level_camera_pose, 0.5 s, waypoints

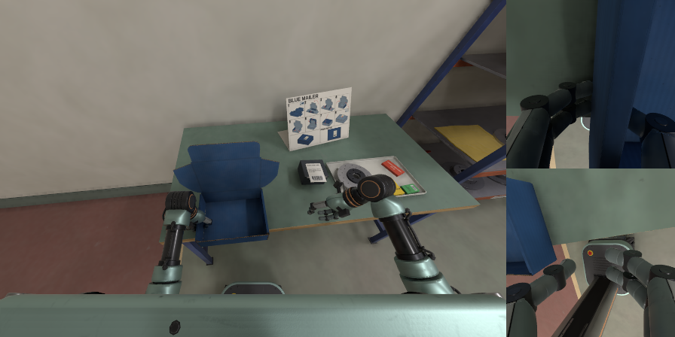R 240 608 264, -42 91 7, 90 42 -7, 32, tips 0 -25 145, 12 24 147, -12 24 146. L -227 724 254, 2 100 1, 99 -2 10, 4, tips 0 17 144, 12 -4 144, -12 -4 145. Base. Head 0 52. Camera 1544, 0 78 62, 100 0 0
R560652316458591507590542493032t500500500i500500500m500500500 L443681313502600501599498510004t500500500i500500500m500500500 B500500500 E500500

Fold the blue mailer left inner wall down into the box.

L428681328501600500599499510000t500483493i500512494m500513494 E499500
